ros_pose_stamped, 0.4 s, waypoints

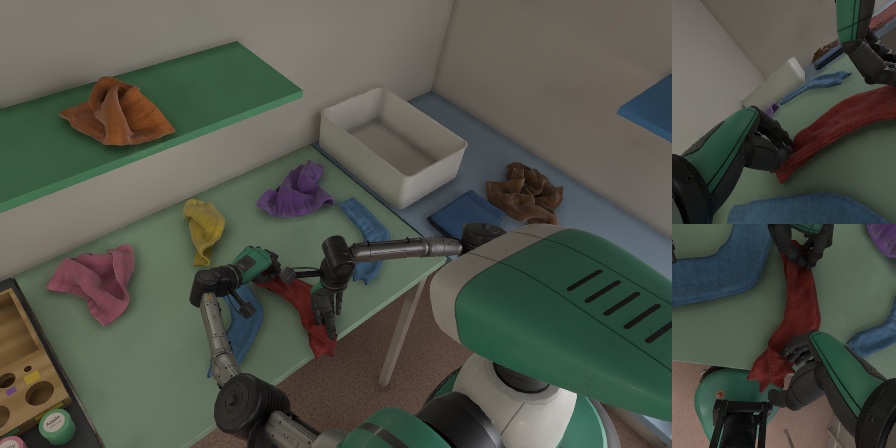R 429 -6 41, -52 21 -83, 77 -32 -56, 56, tips 15 11 124, 21 82 125, 4 83 125, -12 83 122, -28 85 109. L 637 -9 17, 8 -51 -86, -16 84 -51, 0, tips 16 -43 123, 21 -55 126, 4 -54 125, -13 -49 122, -27 -51 109. Base. Camera 12 437 1015, 48 -50 -72, -65 -76 9
right_pose: {position: {x: 0.4293, y: -0.0063, z: 0.0407}, orientation: {x: -0.795, y: -0.532, z: 0.163, w: 0.243}}
right_gripper: {position: 0.0559}
right_thumb: {thumb_x: 0.0150, thumb_y: 0.0114, thumb_z: 0.1243}
right_index: {index_x: 0.0211, index_y: 0.0822, index_z: 0.1254}
right_middle: {middle_x: 0.0038, middle_y: 0.0826, middle_z: 0.1254}
right_ring: {ring_x: -0.0123, ring_y: 0.0829, ring_z: 0.1219}
right_little: {little_x: -0.0276, little_y: 0.0852, little_z: 0.1094}
left_pose: {position: {x: 0.6369, y: -0.0093, z: 0.0169}, orientation: {x: -0.087, y: 0.960, z: -0.265, w: 0.018}}
left_gripper: {position: 0.0000}
left_thumb: {thumb_x: 0.0156, thumb_y: -0.0433, thumb_z: 0.1227}
left_index: {index_x: 0.0208, index_y: -0.0552, index_z: 0.1257}
left_middle: {middle_x: 0.0040, middle_y: -0.0540, middle_z: 0.1249}
left_ring: {ring_x: -0.0126, ring_y: -0.0489, ring_z: 0.1219}
left_little: {little_x: -0.0272, little_y: -0.0509, little_z: 0.1090}
base: {forward: 0.0000, left: 0.0000, turn_left: 0.000}

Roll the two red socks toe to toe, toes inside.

right_pose: {position: {x: 0.4157, y: 0.0053, z: 0.0422}, orientation: {x: -0.805, y: -0.522, z: 0.154, w: 0.237}}
right_gripper: {position: 0.0637}
right_thumb: {thumb_x: 0.0150, thumb_y: 0.0068, thumb_z: 0.1243}
right_index: {index_x: 0.0212, index_y: 0.0858, index_z: 0.1254}
right_middle: {middle_x: 0.0038, middle_y: 0.0862, middle_z: 0.1254}
right_ring: {ring_x: -0.0123, ring_y: 0.0865, ring_z: 0.1219}
right_little: {little_x: -0.0277, little_y: 0.0883, little_z: 0.1094}
left_pose: {position: {x: 0.6369, y: -0.0093, z: 0.0142}, orientation: {x: -0.087, y: 0.961, z: -0.264, w: 0.017}}
left_gripper: {position: 0.0003}
left_thumb: {thumb_x: 0.0153, thumb_y: -0.0389, thumb_z: 0.1238}
left_index: {index_x: 0.0211, index_y: -0.0542, index_z: 0.1252}
left_middle: {middle_x: 0.0040, middle_y: -0.0532, middle_z: 0.1242}
left_ring: {ring_x: -0.0126, ring_y: -0.0487, ring_z: 0.1219}
left_little: {little_x: -0.0275, little_y: -0.0513, little_z: 0.1090}
base: {forward: 0.0001, left: -0.0001, turn_left: 0.000}
